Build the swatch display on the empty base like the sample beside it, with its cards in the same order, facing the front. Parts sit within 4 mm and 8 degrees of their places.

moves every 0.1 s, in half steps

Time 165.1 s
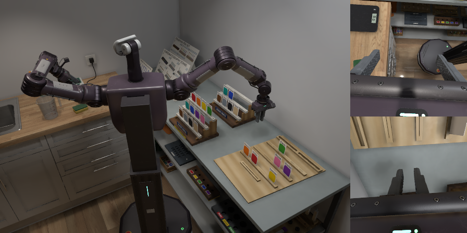C534 R613747592498600499410498456020e553635568 L344700638558577527543500410110e331646542

R528508401
R530506400
R530506400501502498500
R528508401
R529506399
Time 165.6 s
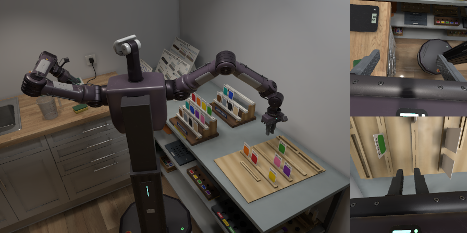C534 R621749564498600500410498457020e554638562 L344700638558577527543500410110e331646542

R528506401
R528508401499502497500
R528508401
R528506401501502498500
R528508401
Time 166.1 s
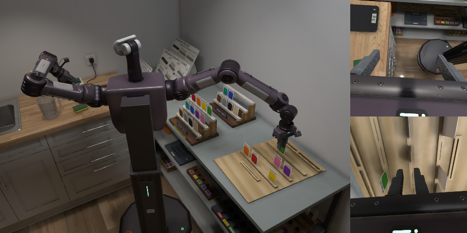C534 R630751536499600500409500458020e557647556 L344700638558577527543500410110e331646542

R525512408
R519522431499502497500
R512532457
R506534480
R502530494
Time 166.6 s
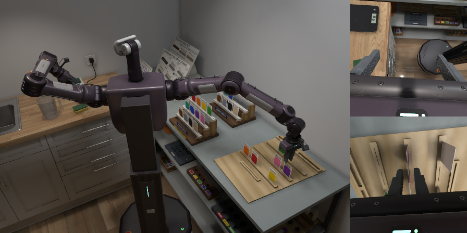C534 R634759522500600501409500459020e562659552 L345700638558577527543500410110e331646542

R498516499
hold
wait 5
R499498502
hold
hold
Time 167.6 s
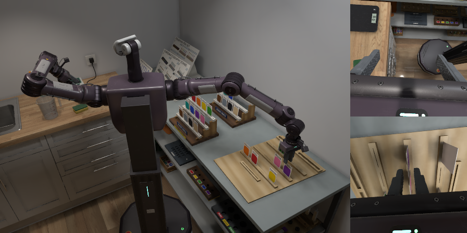C534 R634760522500600500409500459020e562661552 L345700638558577527543500410110e331646542

R497514501
R497530501
R499536502
R499534502
R498520499
